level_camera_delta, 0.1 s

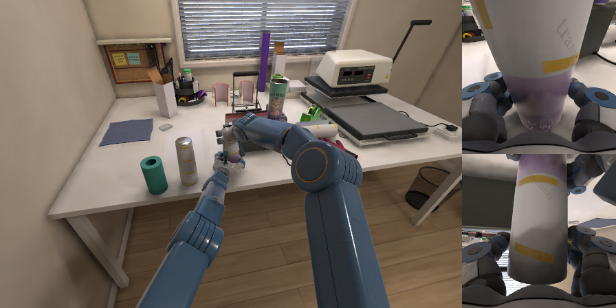R 3 457 732, -23 62 75, -96 0 -29, 71, tips 0 -49 116, 16 46 117, -15 45 117. L -1 579 730, 27 14 95, 96 0 -27, 65, tips 0 44 115, 15 -43 117, -15 -43 117. Camera 632, 0 60 80, 100 0 0

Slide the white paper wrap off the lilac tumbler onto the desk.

R500497500500500500485t500507499i500494499m500495499 L500500500500500500485t500475493i500520495m500522495
